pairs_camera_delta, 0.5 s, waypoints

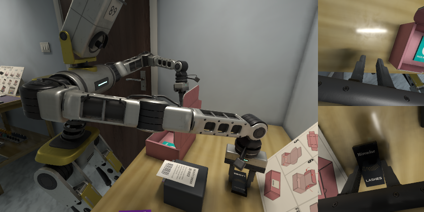R 273 251 537, 3 92 39, -90 -14 41, 43. L 137 -13 908, 7 98 16, -46 17 -87, 24. Base. Camera 436, -1 -94 -34

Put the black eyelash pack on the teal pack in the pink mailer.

R: position x=-11 y=-82 z=-33 rotation rx=-0.2 ry=-1.4 rz=-0.7 grip=-7 | base forward=+0 left=+0 turn_left=+0.0
